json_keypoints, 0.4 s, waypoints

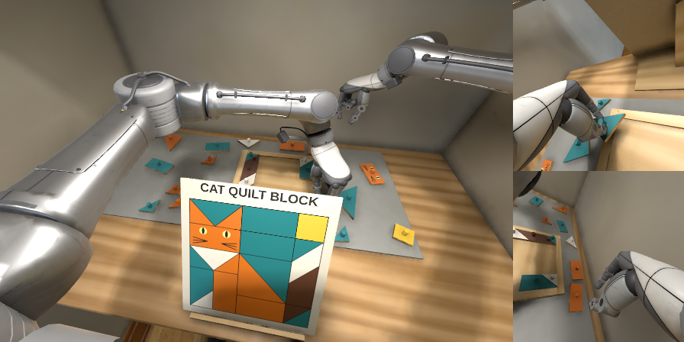R 758 -174 189, 0 0 -100, 63 78 1, 11, tips 15 31 134, 16 70 136, 7 47 80, -11 43 71. L 511 -107 90, 1 -1 -100, 75 67 0, 1, tips 16 -38 135, 18 -61 136, 7 -49 68, -11 -47 60. Base. Camera 137 11 543, 69 11 -71, 16 -99 0
{"right": {"points": [757.3, -174.6, 309.3, 747.9, -186.2, 189.2, 767.4, -161.9, 189.4], "thumb": [15.4, 31.3, 134.4], "index": [16.2, 69.9, 135.8], "middle": [7.1, 47.2, 80.4], "ring": [-10.6, 43.4, 71.2]}, "left": {"points": [509.3, -106.0, 210.5, 518.6, -99.8, 90.5, 502.8, -113.9, 90.4], "thumb": [16.4, -37.6, 134.6], "index": [17.6, -61.2, 135.8], "middle": [7.1, -48.9, 68.1], "ring": [-10.7, -46.9, 60.0]}, "base": [0.0, 0.0, 0.000]}

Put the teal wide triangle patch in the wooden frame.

{"right": {"points": [757.4, -174.7, 309.0, 748.1, -186.1, 189.0, 767.2, -162.2, 189.1], "thumb": [15.5, 31.4, 134.4], "index": [16.1, 69.7, 135.8], "middle": [7.0, 47.3, 80.6], "ring": [-10.6, 43.9, 71.0]}, "left": {"points": [498.5, -56.6, 203.6, 507.7, -51.4, 83.6, 489.2, -59.9, 83.6], "thumb": [17.4, -46.8, 131.4], "index": [19.2, -50.5, 132.1], "middle": [7.1, -48.8, 67.9], "ring": [-10.7, -47.0, 60.0]}}
